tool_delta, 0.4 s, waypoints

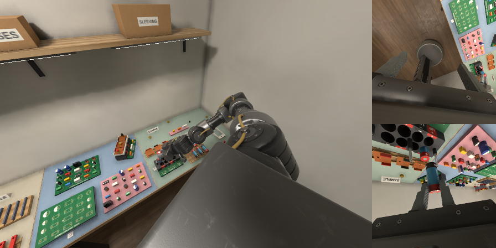R -148 633 410, -67 71 22, -28 3 -96, 25. L -470 247 -84, 0 100 0, 14 0 99, 110. Base. Head -52 44. Camera 805, 0 69 72, 100 0 0

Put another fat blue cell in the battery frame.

R519503520500499503475 L500500500
